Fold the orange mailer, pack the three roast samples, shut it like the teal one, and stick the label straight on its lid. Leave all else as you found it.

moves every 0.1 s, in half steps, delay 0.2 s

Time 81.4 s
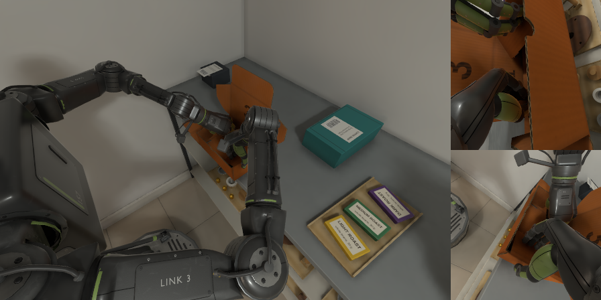C549 R501636352508599488441514580044t514518624i521576625m504579626r488577621l472579609e505599269 L488649396519588545408500538000t515460624i520448624m503449625r487449621l472450609e391591417

R502506499499502502500t501504500i500495500m500495499r500495500l500496500
R502516499501502511500m500494499
R504528499501502519500t500504500r500495500l500496500
R507530496500502523500t500504500i500501500m500501500r500495500l500495500
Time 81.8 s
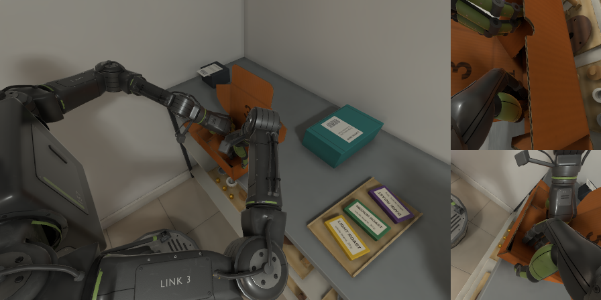C549 R501636352507599489441513580043t515518624i521575625m504579626r488576621l472578609e505600268 L488649396519588544408500539000t515460624i520448624m503449625r487449621l472450609e391591417

R508528494496502522500r500495500
R508526494493500519500t500503500r500501500l500495500
R510526494492500516500t500503500r500501500l501495500
R510524494490502516500t500504500l501495500
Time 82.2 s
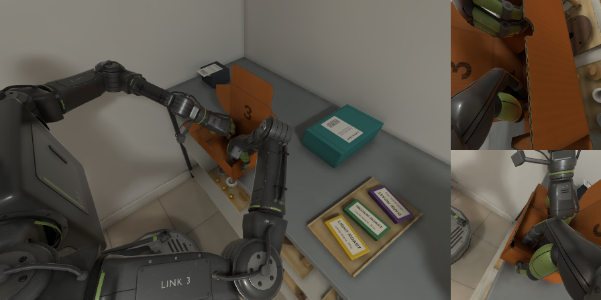C549 R501641351491599489440503580036t515523624i521573625m504576625r488570622l472572609e503604269 L488649396519588544408500539000t515460624i520448624m503449625r487449621l472450609e391591417

R508520494488502515500r500499500l500494500
R507512496488502513500t500503500l500500499
R507504496488500513500t500503500
R508502494489500511500t500503500l499500500
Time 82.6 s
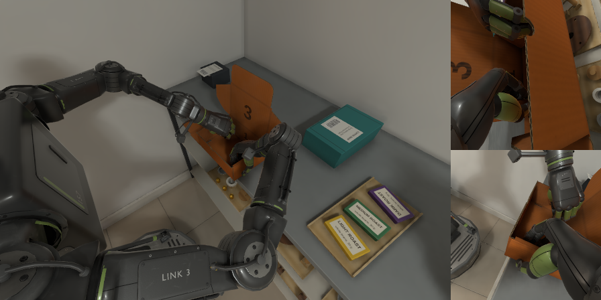C549 R502646350479596483440501580033t515527624i521574625m504577625r488572622l473568610e502605273 L488649396519588544408500539000t515460624i520448624m503449625r487449621l472450609e391591417

R505500495492502508500t500503500l499499500
R503498495493502504500t500503500r500499500l499499500
R503498495495502505500r500499500l499499500
R503498497495502503500t499500500
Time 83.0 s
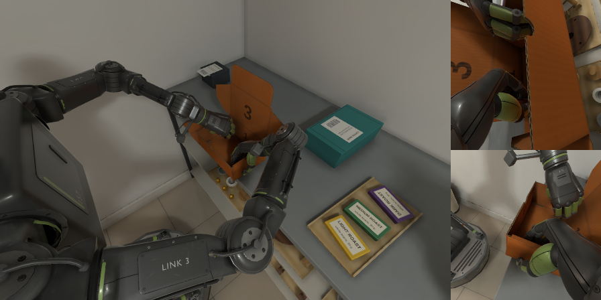C549 R503646350470593477440501580030t515531624i521574625m504577625r488574622l473571609e501603278 L488649396519588544408500539000t515460624i520448624m503449625r487449621l472450609e391591417

R503498497t501509497i500493499m500496499r500498499l499500500
Rt502521492i500487498m500493499r500496499l500499500
Rt503528487i500484496m500491498r500495499l500498500
R501498498t503525488l500497500
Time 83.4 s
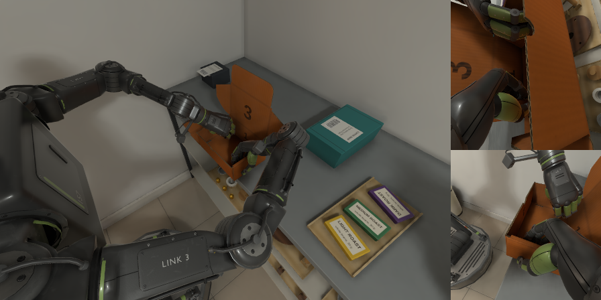C549 R503645350468591474440501580026t515534624i521572625m504577625r487575622l473572609e500603280 L488649396519588544408500539000t515460624i520448624m503449625r487449621l472450609e391591417

Rt503525489i499485496m500493499r501495499
Rr501495499l499497500
Ri499485496r500495499
Rt503525489m500495498l499497500
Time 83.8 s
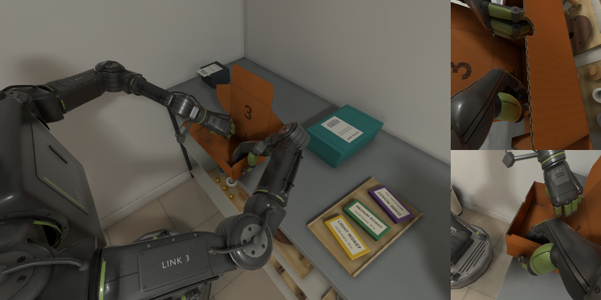C549 R503645349468591474440502580017t515538622i521569625m504572624r487573621l473571609e500603280 L488649396519588544408500539000t515460624i520448624m503449625r487449621l472450609e391591417

Ri499486496l500497500
Rm501496499r500497500l500497500
Ri500486496m501496499r500497500l500497500
Rt503524489
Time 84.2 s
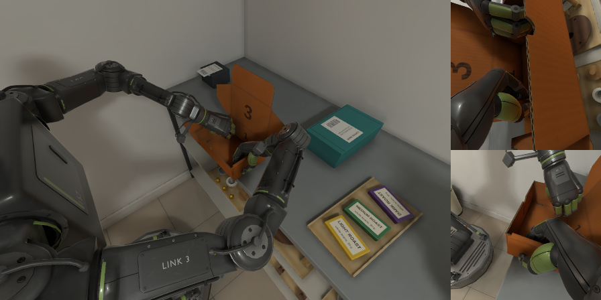C549 R504645349468591474440502580012t515540622i521566624m504569624r487570621l473569609e501603279 L488649396519588545408500539000t515460624i520448624m503449625r487449621l472450609e391591417

Rr500496499l500497500
hold
Rm500497500
R495494505503500497500l500500499
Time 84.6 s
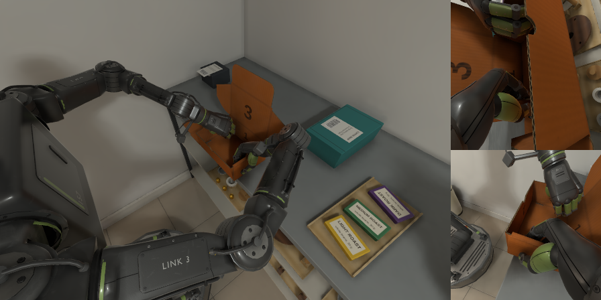C549 R504646348468591474440502580009t515541622i521564624m505567623r487567621l473566609e501603279 L488649396519588545408500539000t514460624i520448624m503449625r487449621l472450609e391591417

R495492505505500495500
Rt503524488i499487496m500498499r501498500l500499500
Rm500497499l500500501
hold
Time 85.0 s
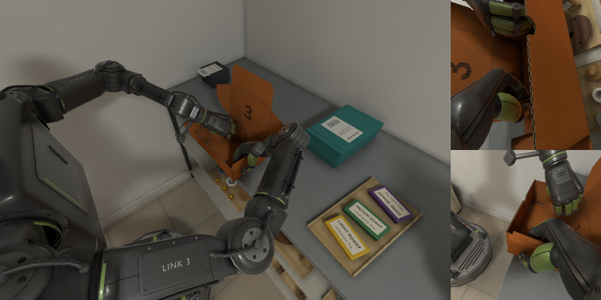C549 R504646348470592475440503580006t516543622i521563624m505565624r487566620l473565608e501603278 L488649396519588545408500539000t514460624i520448624m503449625r487449621l472450609e391591417

Rm500497499r500498500l500499500
Rt503524488
Rl500498500
R496492507i499488496r500498500
R496488507
R496486507e504488501
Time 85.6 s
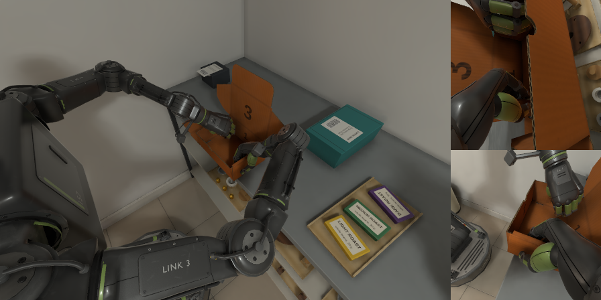C549 R504645348471592475440502580004t516543622i521562624m505563623r488564621l473564609e501603278 L488649396519588545408500539000t514460624i520448624m503449625r487449621l472450609e391591417

Ri500487496r500497499
Rm500497499 L488530497
hold
hold
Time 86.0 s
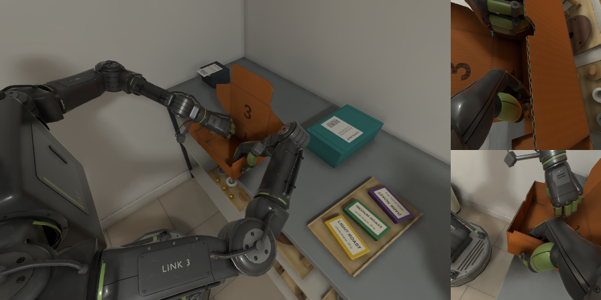C549 R504645348471592475440502580004t516543622i521562624m505563623r488563621l473564609e502602277 L488649396519588545408500539000t514460624i520448624m503449625r487449621l472450609e391591417

Rt502521491i499489496m500498500
R496494507499500502500t501516493i499491497m500499500r500498500
R496502507497500510500t501513495i499493498m499500500r500499500
R496510507496500515500t501511496i500495498m500501500
R497516505495500519500t501509496
R497526505492500521500t500509497i500497499m500502501
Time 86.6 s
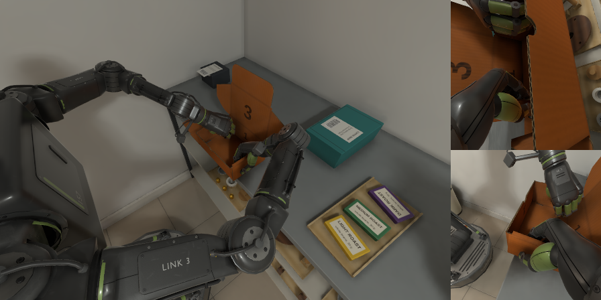C549 R503645348468591474440501580005t515542623i521562625m504563624r488563621l473563609e501602279 L488649396519588545408500539000t514460624i520448624m503449625r487449621l472450609e390591417

R497534503488502522500t501511496
R497542497486504521500
R496544493485504519500t500514495
R494546490485506519500t499514495i500501500
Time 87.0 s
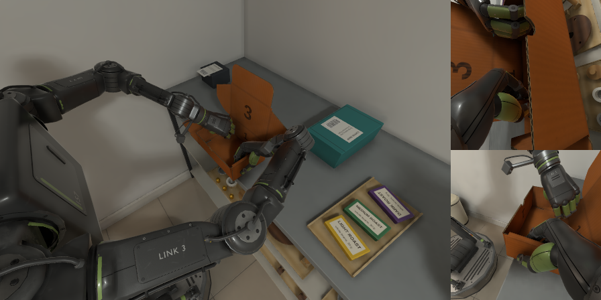C549 R503645350459587473439495579010t517537625i521559624m504565624r488562621l473563609e498601286 L488649396519587545408500539000t514460624i520448624m503449625r487448621l472449609e391591417

hold
Rm500501500
R495544488482506520500
hold
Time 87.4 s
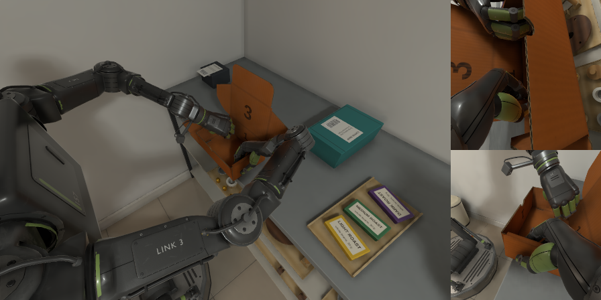C549 R503646350458587473438494578012t519535625i521559623m504565624r488562621l472563609e498600289 L488649396519587545408500539000t514460624i520448624m503448625r487448621l472449610e391591417

hold
hold
Rt497514496
hold
hold
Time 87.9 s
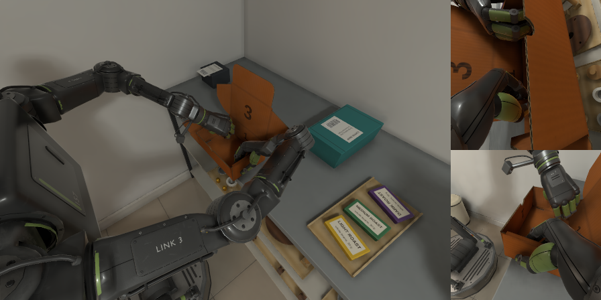C549 R503646351459587473437494578013t520535625i521559623m504566624r488562621l472563609e497600290 L488649396519587545408500539000t514460624i520448624m503448625r487448621l472449610e391591417

hold
hold
hold
hold
hold
hold
hold
hold
Rt497515495
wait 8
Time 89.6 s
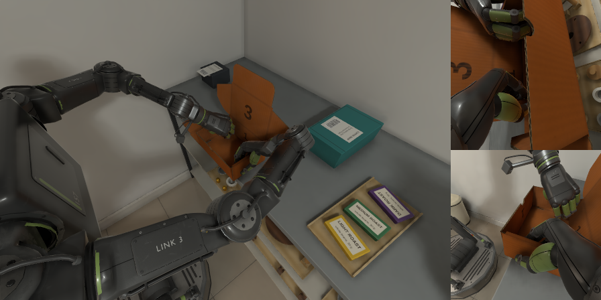C549 R503646351459587473437495578013t520534625i521559623m504566624r488562621l472563609e497600290 L488649396519587545408500539000t514460624i520448624m503448625r487448621l472449610e391591417

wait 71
R491538485 L493528496
R491530485 L492520498
R493520488485510517500 L490512497
R493516488492510506500 L493510496
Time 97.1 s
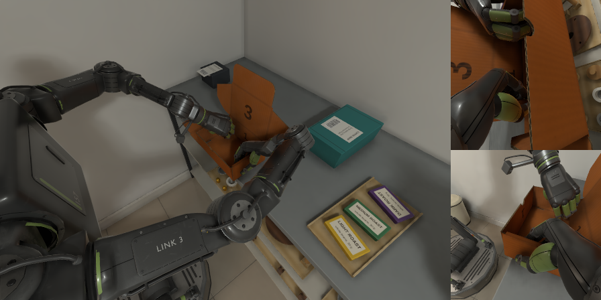C549 R503646350459587472437495578013t519535625i521559623m504566624r488562621l472563609e497600290 L488649396519587545408500539000t514460624i520448624m503448625r487448621l472449610e391591417

R493516488499508496500 L493508496
R493514488505508489500
R490510489511508482500
R488508491512506478500 L489508495
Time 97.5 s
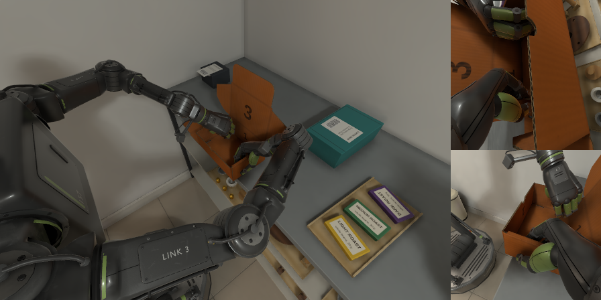C549 R503647350465590474438499578010t518537624i521559624m504566624r488562621l472563609e499602284 L488649396518588544408499539000t515460624i520447624m503448625r487448621l472449609e391591417

R486506492511506480500t499508498i500498500e509510449 L486508490
R477504486510504486500i500496499 L478508482
R469502477506504493500t500506498 L472508474498502501500
R476500483t501507498m500499500 L479508478
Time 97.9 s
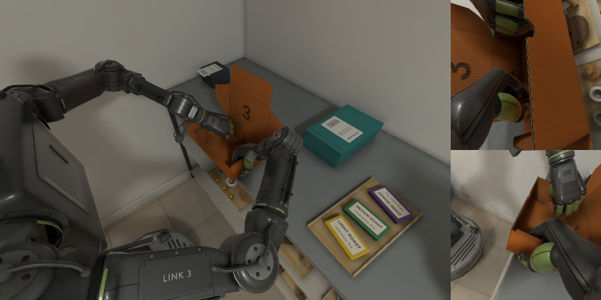C549 R502648348480596483441502581008t516541623i521562624m504566624r488563621l473563609e502605272 L486649395517588545408499538000t515460624i520448624m503449625r487449621l472450609e390591417

R489502493
hold
Ri500496499
R498500501t501506498i500497499 Lt503477490i500510496m502506497
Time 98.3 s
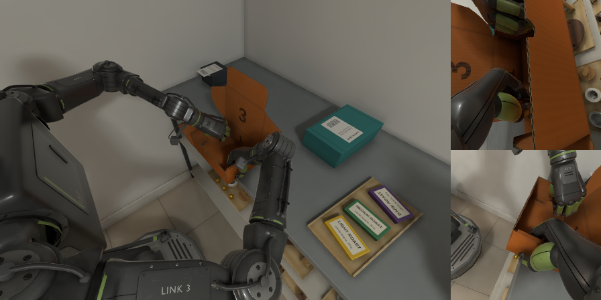C549 R499648345481597485442502581007t517541624i521561624m504565624r488563621l473563609e502607265 L483649392518588544408499539000t515460624i520448624m503449625r487449621l472450609e388592418

R497498505t500502499i500499500 Lt501492497i500504499m501502499r500501500l500501500
R495496509499500498500t500499500i500501500m500501500r500501500l500501500 Lt500501500i500499500m500499500r500499500l500499500
R494496513499500496500t500497500i500504500m500504500r500504500l500504500 Lt500503500i500496500m499497500r500496500l500497500
R494496515499498496500t499497499i500506500m500506500r500506500l500506500 Lt500503499i500494500m499494500r500494500l500495500
R494496515501498496500t498479499i500518501m500515501r500516500l500513500 L495502495t500515499i500484501m500486500r500487500l499482500
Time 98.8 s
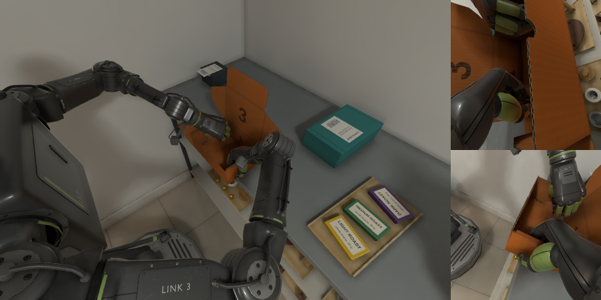C549 R499648346482597484442503581010t517538624i521561624m504565624r488562621l473563609e502606266 L483649392518588544408499539000t515463624i520448624m503449625r487449621l473450609e388592418

R494496513502500494500t497469498i500523501m500521501r500521500l499519500 L497492495t500525499i500468501m500476500r500477501l499477501
R495504509t497469497i500516501m500514501r500516500l500516500 L499476496i501466501m501480500r500480501l500478500
R497516503t499486499m500505500r500508500 L499458498t500509500l500487499
R498524499t500501501i500501500l501503500 L496434499t500500501i501499501l500493499
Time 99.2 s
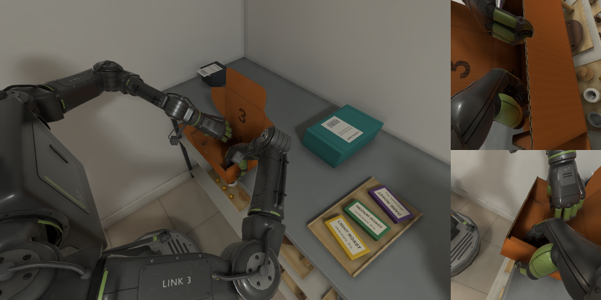C549 R498647349485598484442505581046t516518624i521578625m504580625r488578621l472577610e502606268 L483649392517588543408498539028t515477624i520434624m503434625r487435621l472433610e388591418

R499528498l500502500 L491416502498500499500t500496501i500506501l500497500e493448511
R502528494496500499500t500505501 L474424512490500499500i500507501r500499500e465452515
Rm499502502 L455444523482502499500i500501500
R502526494m498502502r499503501 L428470539471502499500t501494499i500502500m500502500
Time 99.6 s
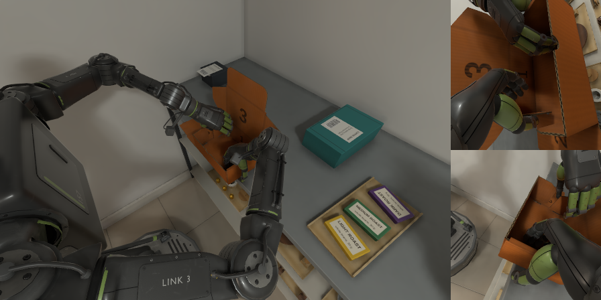C549 R498649351485598486442503581064t515506624i521585625m505584624r488584621l473587610e502607269 L482636392517589543408499539051t515486624i521417625m504422625r487422622l472419609e387584420

Rr499503502 L407490548463500498500t501500500i500503500m501500500
Rm498503503r498504502 L398498549461500500500t500501500
Rm497504503 L401500546461498498500m500499500
Rr498505502 L411506538465490493500
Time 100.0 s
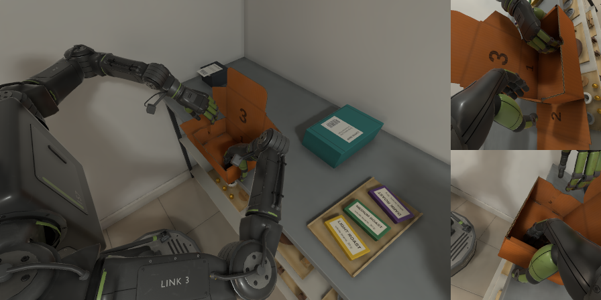C549 R498649351485598487441502581061t515508625i521585625m505584624r488584621l472588609e501607269 L467628399519595524408508540045t515481624i521421625m504423625r487422622l472419610e366579423

Rm497505502r498506501 L426514528471482492500
Rm497506502 L444524516480472490500
Rr498507501 L459528506486462490500
Rm497506502 L472526497490462491500
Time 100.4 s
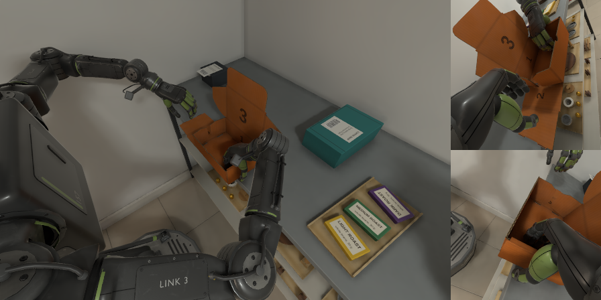C549 R497649350485598487441502581061t515508625i521585625m505583625r488584622l472588609e501607269 L447629406523597500407522529047t515484624i521422625m504422625r487422622l472419610e341578419

Rm497506502r498507501 L484522492494468492500
Rm497507503r498508501 L486522490496470493500
L487522493496470493500
Rr499508501 L487522494494468492500
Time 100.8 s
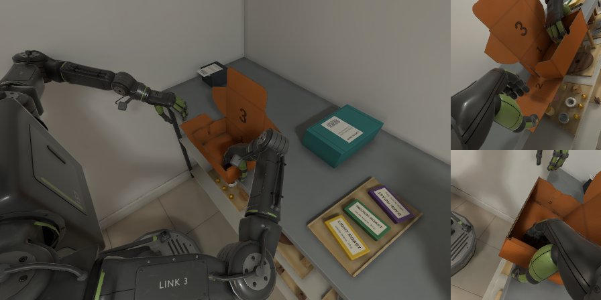C549 R497649350485598487441502581061t515508625i521585625m504584625r487584622l472588609e501607269 L440635406530595500405530502047t515484624i521423625m504422625r487422622l472419610e331578414

Rm497507502r499508501 L486522496494468492500
L485528494496464491500
Rm497508502r499508500 L482534491499458487500
Rr499508500 L480540490501462480500
